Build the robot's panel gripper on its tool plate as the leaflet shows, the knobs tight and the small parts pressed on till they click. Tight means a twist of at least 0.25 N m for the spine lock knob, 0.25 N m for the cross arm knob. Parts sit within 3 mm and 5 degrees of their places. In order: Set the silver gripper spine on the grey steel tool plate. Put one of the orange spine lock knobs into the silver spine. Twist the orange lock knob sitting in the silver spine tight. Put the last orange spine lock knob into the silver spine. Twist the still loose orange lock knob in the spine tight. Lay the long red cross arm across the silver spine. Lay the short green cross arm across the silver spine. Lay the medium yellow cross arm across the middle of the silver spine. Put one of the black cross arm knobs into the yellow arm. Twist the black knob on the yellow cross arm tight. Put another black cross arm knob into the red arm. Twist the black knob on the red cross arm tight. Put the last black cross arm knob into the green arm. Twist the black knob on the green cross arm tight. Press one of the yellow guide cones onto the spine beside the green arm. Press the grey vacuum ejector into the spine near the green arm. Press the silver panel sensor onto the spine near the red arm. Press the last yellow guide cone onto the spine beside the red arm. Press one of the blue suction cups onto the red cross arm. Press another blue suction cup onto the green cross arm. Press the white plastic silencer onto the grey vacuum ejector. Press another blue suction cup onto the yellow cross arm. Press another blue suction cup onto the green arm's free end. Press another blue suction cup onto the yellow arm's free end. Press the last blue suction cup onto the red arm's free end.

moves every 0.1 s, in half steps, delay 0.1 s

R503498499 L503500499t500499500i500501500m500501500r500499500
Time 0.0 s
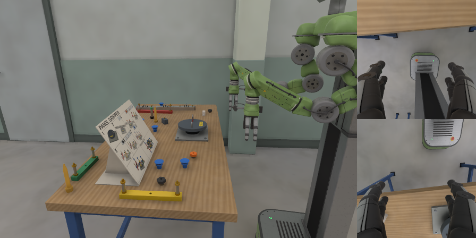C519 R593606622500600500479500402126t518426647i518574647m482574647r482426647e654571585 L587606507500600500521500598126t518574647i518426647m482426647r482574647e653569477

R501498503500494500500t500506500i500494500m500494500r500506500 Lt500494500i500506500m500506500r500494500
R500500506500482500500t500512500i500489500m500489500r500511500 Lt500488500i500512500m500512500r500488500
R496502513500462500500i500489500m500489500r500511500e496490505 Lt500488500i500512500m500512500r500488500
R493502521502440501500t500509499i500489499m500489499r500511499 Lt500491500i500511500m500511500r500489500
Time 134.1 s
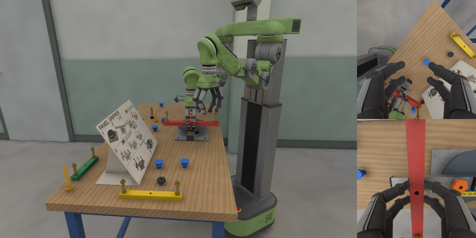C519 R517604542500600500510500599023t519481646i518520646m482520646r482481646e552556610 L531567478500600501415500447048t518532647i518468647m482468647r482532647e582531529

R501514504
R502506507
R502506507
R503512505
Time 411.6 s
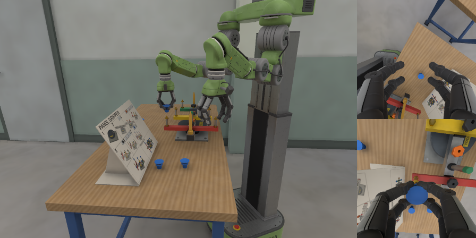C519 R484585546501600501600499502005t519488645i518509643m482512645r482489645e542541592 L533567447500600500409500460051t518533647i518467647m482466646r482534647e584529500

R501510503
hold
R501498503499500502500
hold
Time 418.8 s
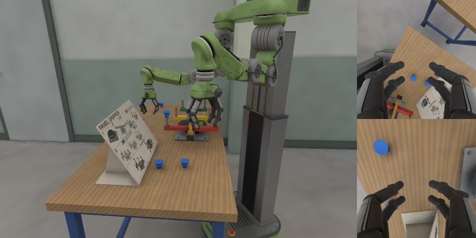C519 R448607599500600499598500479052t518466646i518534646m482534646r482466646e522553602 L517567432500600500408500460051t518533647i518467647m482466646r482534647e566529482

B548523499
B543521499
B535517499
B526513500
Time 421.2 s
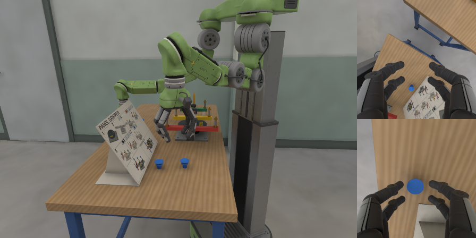C519 R418626579502600500600498504052t518466646i518534646m482534646r482466646e494554585 L498567413500600500408500460051t518533647i518467647m482466646r482534647e549529465

R504526501
R502510501
hold
hold
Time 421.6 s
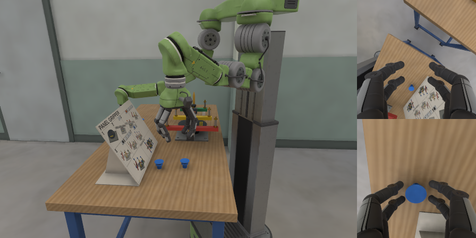C519 R418633579501600500600499505052t518466646i518534646m482534646r482466646e493555585 L498567413500600500408500460051t518533647i518467647m482466646r482534647e550529465

hold
R502502501501500503500t500501500i500499500m500499500r500501500
R502504501t500506499i500491499m500491499r500509499
Rt500502500i500498500m500498500r500502500
Rt500506500i500494500m500494500r500506500
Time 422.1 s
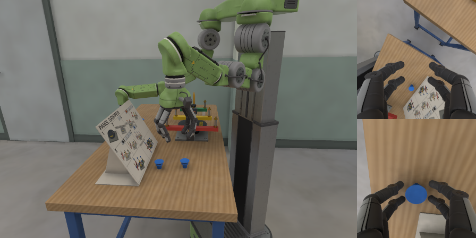C519 R418633579500600500600500505049t518467646i518532646m482532646r482468646e494556584 L498567413500600500408500460051t518533647i518467647m482466646r482534647e549529465

Rt500510501i500492501m500491501r500508501
Rt500511500i500489500m500489500r500511500
Rt500512500i500489500m500488500r500511500
Rt500505498i500494498m500493498r500506498
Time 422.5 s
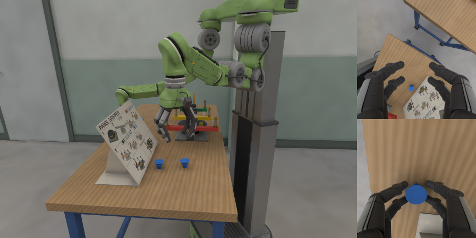C519 R418634579499600500600500505027t518479647i518522646m482521647r482478647e494556584 L498567413500600500408500460051t518533647i518467647m482466646r482534647e549529465

Rt500515495i500480492m500479492r500520492
Rt500503500i500497500m500497500r500503500
Rt500496502i500500502r500500502
Rt500502500i500498500m500495499r500502500
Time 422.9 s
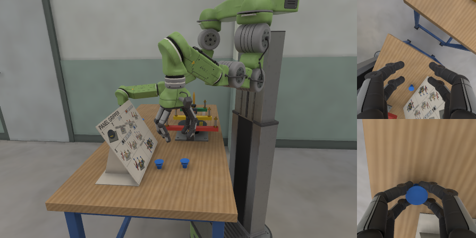C519 R418634579499600500600501505010t518486645i518512643m482512644r482488643e494556584 L498567413500600500408500460051t518533647i518467647m482466646r482534647e549529465

Rt500514493i500482491m500480490r500518491
Rt500523489i500472484m500470483r500529484
Rt500518491i500477488m500475486r500524487
Rm500476488r500522490
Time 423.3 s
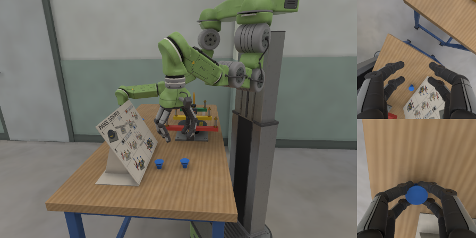C519 R418634579499600500600501505005t519488644i518510643m482510644r482490643e494556584 L498567413500600500408500460051t518533647i518467647m482466646r482534647e549529465

Rt499514494i500480491m500478489r500520491
Rr500519491
R502496501t499513494i500482492m500480490r500518492
R502484501t499512494m500481491r500517492
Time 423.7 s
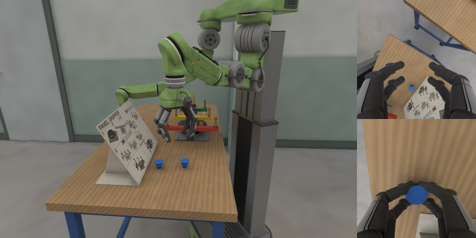C519 R418634579499600500600501505005t519488645i518510643m482510644r482491643e494556584 L498567413500600500408500460051t518533647i518467647m482466646r482534647e549529465

R502466501t499512495i500484493m500482492r500516493
R499436497t499511495i500485494m500483492r500515494
R493408489501502498500r500514494
R482384476501508498500t499510495i500486494m500484493
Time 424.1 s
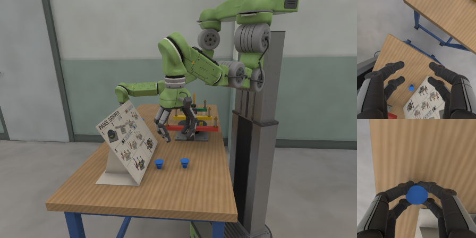C519 R417627579499600500600501505006t519488645i518510643m482510644r482491643e495555584 L498567413500600500408500460051t518533647i518467647m482466646r482534647e549529465

R475374465501512498500t499510496i500486495m500485494r500513495
R471372458500516500500i500487495
R473372452500518500500
R481374446499518497500t499509496i500488495m500486494r500512495
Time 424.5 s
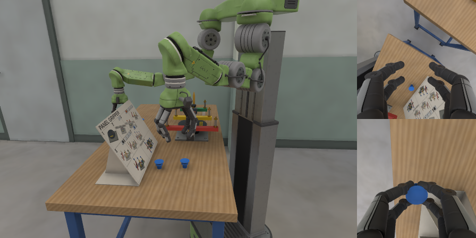C519 R412603572499600500600501497006t519488645i518510643m482510644r482491644e490545581 L498567413500600500408500460051t518533647i518467647m482466646r482534647e549529465

R493374443499518497500m500487494
R503386444501516498500t499508497i500489496m500488495r500511496
R511402451500514500500m500489495r500510496
R511428464500510500500i500490496
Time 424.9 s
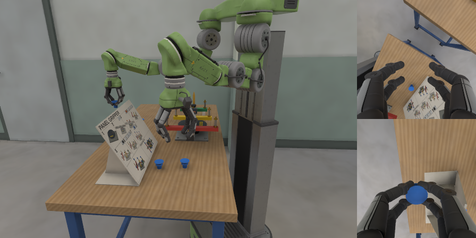C519 R410578561500600500599500484006t519488645i518510643m482509644r482490644e485531576 L498567413500600500408500460051t518533647i518467647m482466646r482534647e550529465

R509454478498506499500t499507497i500490497
R505478491i500491497m500490495r500509496
R503494499501502498500
R501500503501500498500m500491496r500509497
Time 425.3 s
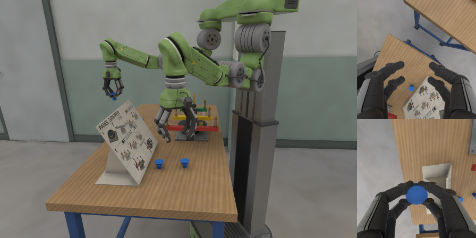C519 R411567555499600500598501479006t519488645i518510644m482509644r482490644e484525573 L498567413500600500408500460051t518533647i518467647m482466646r482534647e550529465

hold
hold
hold
B496501493
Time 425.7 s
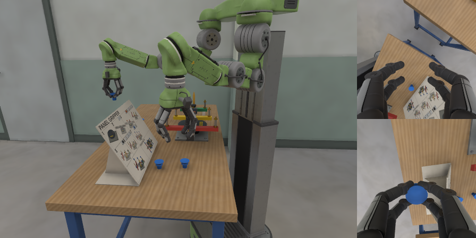C519 R411567555500600500598500479007t519488645i518510644m482509644r482490644e484525573 L498567413500600500408500460051t518533647i518467647m482466646r482534647e550529465

R504498501 B487502481
B477504466
B469506453
B462508442
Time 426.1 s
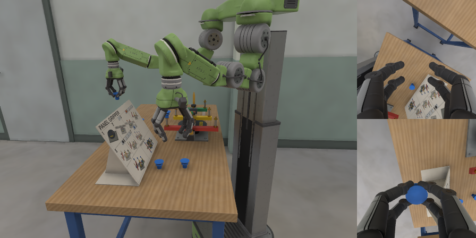C519 R415568564501600501597499474007t519488645i518510644m482509644r482490644e490525579 L495567417500600501407500465051t518533647i518467647m482466646r482534647e550529468

B455510433
B451511426
B449512422
B448512421
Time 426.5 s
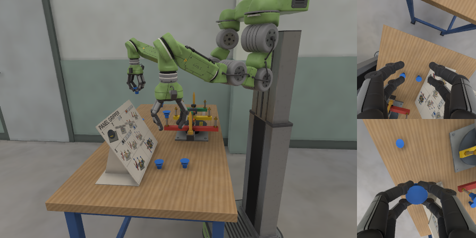C519 R440567596500600500590500457007t519488645i518510644m482509644r482490644e515525596 L492566437500600500402500482051t518533647i518467647m482466646r482534647e554529476

B449512423
B452511427
B457510433
B463508443
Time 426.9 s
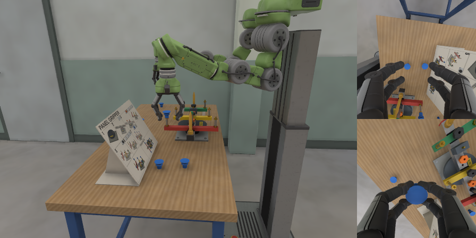C519 R479567630500600500577500437007t519488645i518510644m482509644r482490644e555525613 L491566463500600500400500507051t518533647i518467647m482466646r482534647e561529487

B470506455
B479504469
B488502482
hold
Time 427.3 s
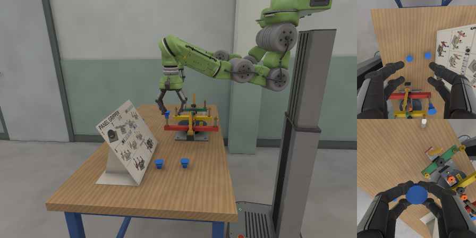C519 R500567642500600500570500428007t519488645i518510644m482509644r482490644e570525616 L493566475500600500402500518051t518533647i518467647m482466646r482534647e564529490

hold
hold
hold
hold
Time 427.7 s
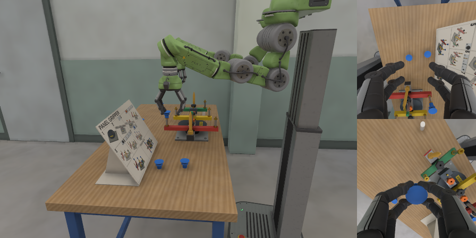C519 R501568643500600500569500428007t519488645i518510644m482509644r482490644e572525616 L492567476500600500402500519051t518533647i518467647m482466646r482534647e565529491

hold
hold
hold
hold
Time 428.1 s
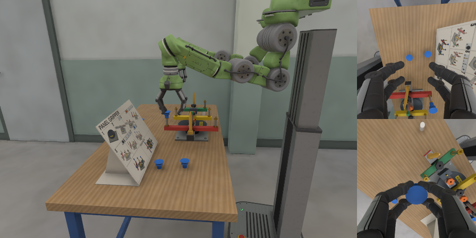C519 R502567643500600500569500428007t519488645i518510644m482509644r482490644e572525616 L493566476500600500402500519051t518533647i518467647m482466646r482534647e565529491

R507512492
R515524478500498500500
R527546460500496500500
R532560451500494500500
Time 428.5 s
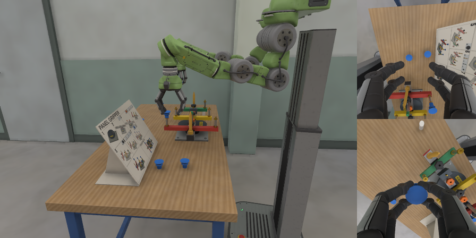C519 R503571640500600500570500428007t519487645i518510644m482509644r482490644e575529614 L492567476500600500402500519051t518533647i518467647m482466646r482534647e565529491

R527568460500494500500
R516562476
R507548492
R503530499
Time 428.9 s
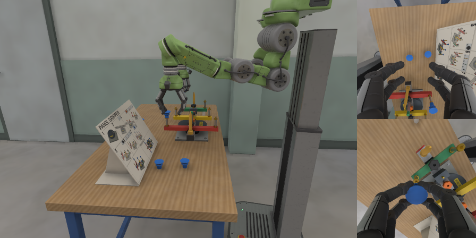C519 R508584633500600500572500431007t519487645i518510644m482509644r482490644e579539610 L493567476500600500402500519051t518533647i518467647m482466646r482534647e565529490

R502514501
hold
hold
hold
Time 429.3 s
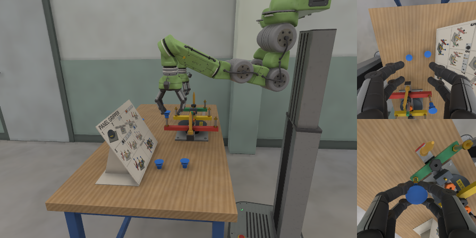C519 R507587633500600500572500430007t519487645i518510644m482509644r482490644e580540610 L493567476500600500402500519051t518533647i518467647m482466646r482534647e565529491

L504498499
hold
R501502503
R499504502
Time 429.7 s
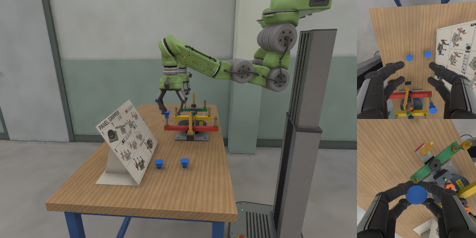C519 R507587633500600500572500430007t519487645i518510644m482510644r482490644e580540610 L493567476500600500402500519051t518533647i518467647m482466646r482534647e565529491

R499506502
R502508501
R504510501499500502500
R504512501
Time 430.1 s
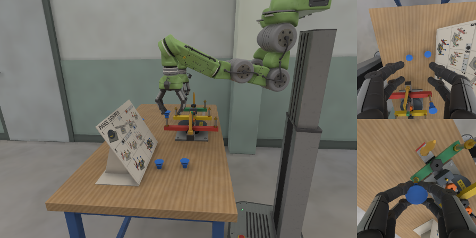C519 R507588633500600500572500430007t519487645i518510644m482510644r482490644e579541610 L493567476500600500402500519051t518533647i518467647m482466646r482534647e565529491

R502512501
R503510499
R504512499
R504512501
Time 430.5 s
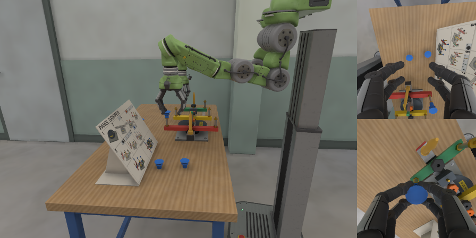C519 R507591633500600500572500430007t519487645i518510644m482510644r482490644e580543610 L493567476500600500402500519051t518533647i518467647m482466646r482534647e565529491

R504512501
R504514499
hold
Ri500490497m500489496r500511496
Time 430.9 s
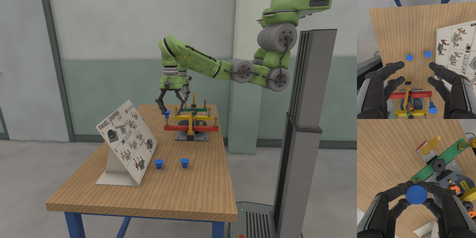C519 R507592633499600500572501430007t519487645i518510643m482509644r482490644e580543610 L493567476500600500402500519051t518533647i518467647m482466646r482534647e565529491

Rt499510496i500489496m500488495r500512495
hold
R504512499i500490496
R502504501t499502498i500498499m500497498r500503498
R502500501t499491501i500512503m500512502r500489502
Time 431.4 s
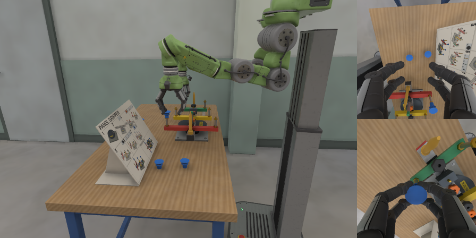C519 R507592633499600500572500430007t519487645i518510643m482509644r482490644e580543610 L493567476500600500402500519051t518533647i518467647m482466646r482534647e565529491

R502498501t499483501i500521504m500521503r500480503
Rt499483501i500523504m500523503r500478503
R502496501i500518502r500484502
R504494501t500496500i500506500m500506500r500494500
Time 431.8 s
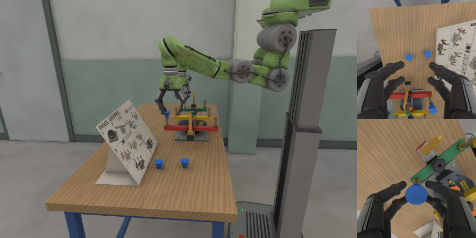C519 R506592633500600500572500430042t518470646i518528647m482528646r482472646e579543610 L493567476500600500402500519051t518533647i518467647m482466646r482534647e565529491

R504492499r500499500
R504490499t500501500
R502480501i500499500
R503468503
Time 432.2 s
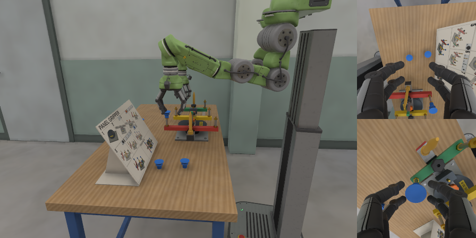C519 R507590633500600500572500430047t518468646i518532646m482532646r482469646e580543610 L493567476500600500402500519051t518533647i518467647m482466646r482534647e565529490

R506446508
R513434519t500503500i500497500m500497500r500503500
R524440543500502500500i500495499m500495499r500505499
R540460567501506498500t500511497i500484496m500484496r500516496
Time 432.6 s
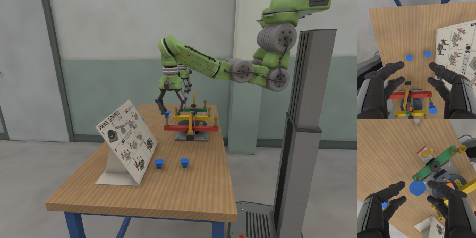C519 R508580636499600500572501430044t518470646i518530646m482531646r482470646e579538611 L493567476500600500402500519051t518533647i518467647m482466646r482534647e565529491

R555484593501508498500t500502500i500497500m500497500r500503500
R565506608500510500500t500508498i500489498m500489498r500511498
R570534606498512499500t500495502i500507502m500507502r500493502
R572554592500514500500
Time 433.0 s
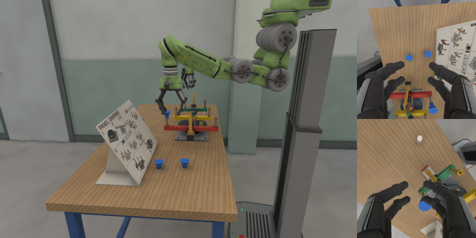C519 R521579657499600499566500425027t518477645i518520645m482520645r482480645e586536620 L493567476500600500402500519051t518533647i518467647m482466646r482534647e565529490

R573574573501514498500r500492502
R577590556503514499500
R579600542502512501500
R575604530502512501500
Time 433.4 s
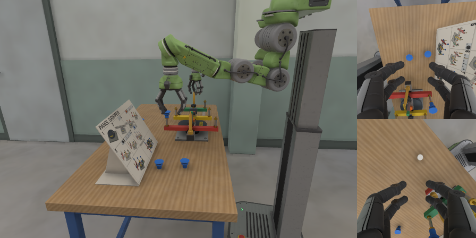C519 R534594669500600500560500420040t518472647i518528646m482528646r482472647e593544623 L493567476500600500402500519051t518533647i518467647m482466646r482534647e565529490

R562600522500508500500e541548490
R546590514500506500500e528534492
R527568506
R512544502502502501500
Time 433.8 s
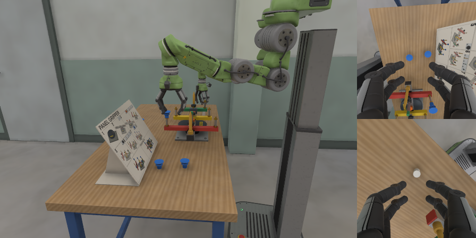C519 R546615673500600499555499416040t518472647i518528646m482528646r482472647e602556621 L493567476500600500402500519051t518533647i518467647m482466646r482534647e565529490

hold
R503504499
hold
hold
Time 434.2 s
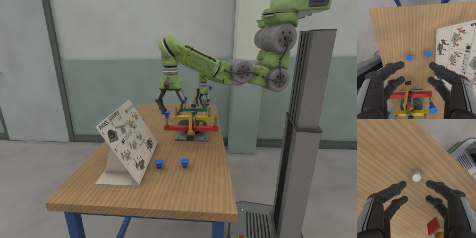C519 R546618674500600500555500416040t518472647i518528646m482528646r482472647e603557621 L493567476500600500402500519051t518533647i518467647m482466646r482534647e565529490

R502514501
R500532500
R501556498
R503568499
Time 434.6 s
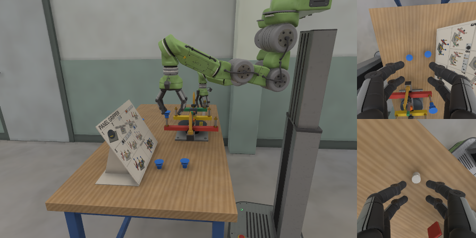C519 R546624674500600500555500416040t518472647i518528646m482528646r482472647e602559621 L493567476500600500402500519051t518533647i518467647m482466646r482534647e565529490

R503560499
R502536501
R503516499502500501500
R503504499
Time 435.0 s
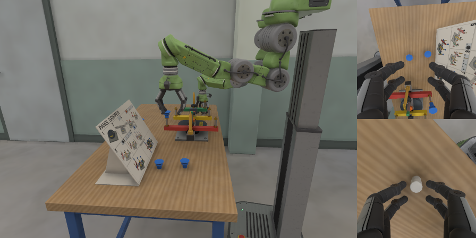C519 R546633674500600500555500416040t518472647i518528646m482528646r482472647e602562621 L493567476500600500402500519051t518533647i518467647m482466646r482534647e565529490

hold
hold
Rt500503500i500498500m500498500r500503500
Rt500509500i500492500m500492500r500508500
Rt500512500i500489500m500489500r500512500
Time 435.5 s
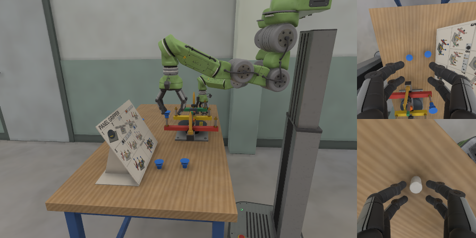C519 R546633673500600500555500416038t518473647i518527646m482527646r482473647e602562621 L493567476500600500402500519051t518533647i518467647m482466646r482534647e565529490

Rt500508500i500489500m500489500
Rt500506500i500495500m500496500r500505500
Rt500501500i500499500m500499500r500501500
Rt500510497i500489496m500491497r500511496
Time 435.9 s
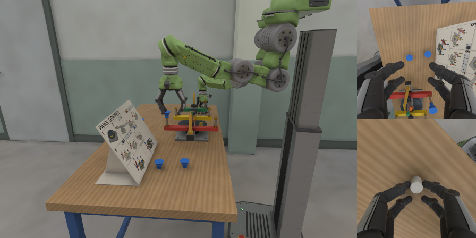C519 R546633673500600500555500416021t518482647i518519647m482517646r482483647e602562621 L493567476500600500402500519051t518533647i518467647m482466646r482534647e565529490

Rt500516493i500478491m500480492r500521491
Rt500517492i500475489m500479490r500522490
Rt500516493i500477491m500487494r500513494
Rt500512496i500481493m500494498r500506498
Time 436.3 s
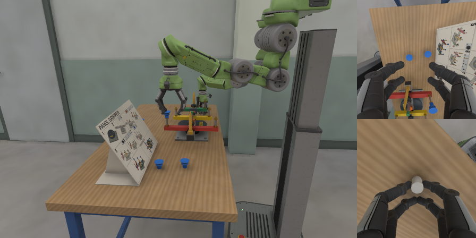C519 R546633673500600500555500416018t518485646i518519646m482507642r482495642e602562621 L493567476500600500402500519051t518533647i518467647m482466646r482534647e565529490

Rt500511496i500483494m500496499r500503499
Rt500510497i500485495m500498500r500502500
R502496501t500508497i500488496m500500501r500499500
R502486501t500507498i500490497m500502501r500498501
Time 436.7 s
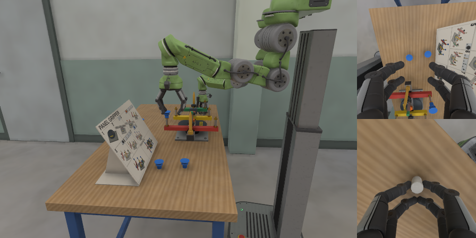C519 R546633673500600500555500416019t518484647i518519647m482508643r482495643e602562621 L493567476500600500402500519051t518533647i518467647m482466646r482534647e565529490

R503470499t500506498i500491498m500503501r500497501
R502442494t500505498i500493498m500504501r500496501
R503418484t500504498m500504501r500496501
R505400464t500504499i500494498r500496502
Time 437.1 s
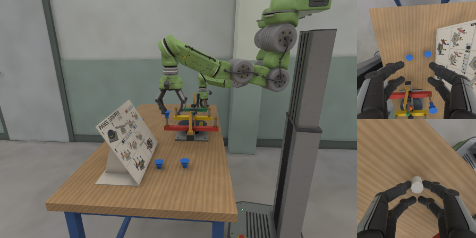C519 R546625673500600501555501416020t518484647i518519647m482511645r482491644e603560620 L493567476500600500402500519051t518533647i518467647m482466646r482534647e565529490

R506394439498498499500i500493498r500499501
R509400419499496497500t500508498i500489497m500497499r500503499
R508408408499496497500t500508497i500489496r500505498
R505412403497496497500t500507497i500490497r500503499
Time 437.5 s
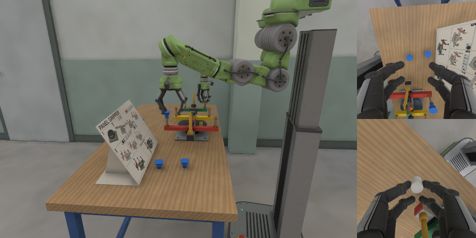C519 R547605660499600501556501417019t518483647i518519647m482512645r482490645e607556614 L493567476500600500402500519051t518533647i518467647m482466646r482534647e565529490

R499414403496494499500t500506498i500492497m500501500r500499500
R487424408t500505498i500493498m500503501r500497501
R474436410t500504498i500494498r500496501
R451450409499496497500i500493498r500498501
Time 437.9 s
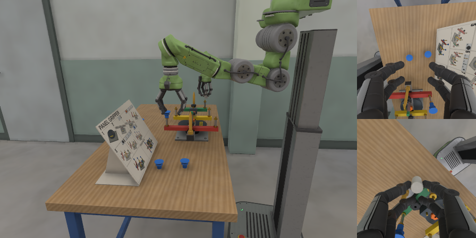C519 R545588641499600501558501419020t518483647i518519647m482512645r482491644e611549606 L493567476500600500402500519051t518533647i518467647m482466646r482534647e565529491

R431464407499494497500t500506498i500492497m500499500r500500501
R419482412498494499500t500508497i500488496m500496498r500504498
R420498421497496501500t500510497i500486495m500493497r500507497
R434518437497496501500m500495498e450500491
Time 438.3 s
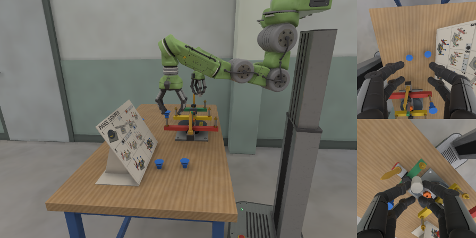C519 R531582623501600501561500421019t518483647i518519647m482510644r482491644e603544603 L493567476500600500402500519051t518533647i518467647m482466646r482534647e565529491

R450534453t500509497r500503499e465506491
R473546473499498502500t500508497i500488496m500499500r500501500
R491548489t500507498i500489497m500501501r500499501
R501538498t500506498i500491497m500502501r500498501
